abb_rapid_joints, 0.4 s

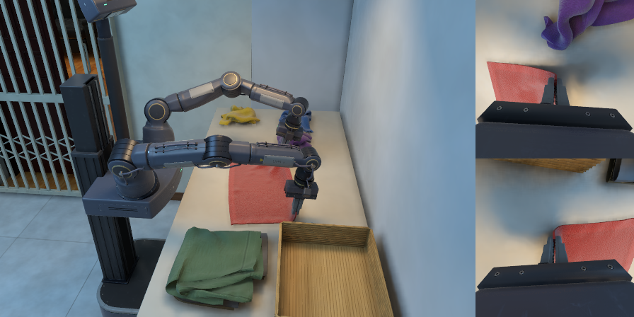R joints 1 78 19 27 -40 89 93, 662 -175 45, -15 -3 -99, -98 -15 15, 3. L joints 11 70 33 42 -51 95 106, 610 230 72, -27 7 -96, 96 1 -27, 3. Torso joints 485. Base. Camera 584 -1339 973, -10 85 -52, 99 11 -1
T_ROB_R: MoveAbsJ [1.1,77.9,19.5,26.7,-39.7,88.9,92.8], vmax, fine, tool0;
T_ROB_R: g_MoveTo 2.8;
T_ROB_L: MoveAbsJ [10.7,69.5,32.5,41.7,-51.1,95.2,105.5], vmax, fine, tool0;
T_ROB_L: g_MoveTo 2.9;
Set_torso [484.7];
Set_base [0.0,0.0,0.0];

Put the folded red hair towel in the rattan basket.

T_ROB_R: MoveAbsJ [5.3,61.5,22.9,53.6,-41.6,79.0,102.4], vmax, fine, tool0;
T_ROB_R: g_MoveTo 2.0;
T_ROB_L: MoveAbsJ [16.6,56.7,37.4,62.5,-50.2,87.8,115.4], vmax, fine, tool0;
T_ROB_L: g_MoveTo 0.0;
Set_base [0.0,-0.1,0.0];
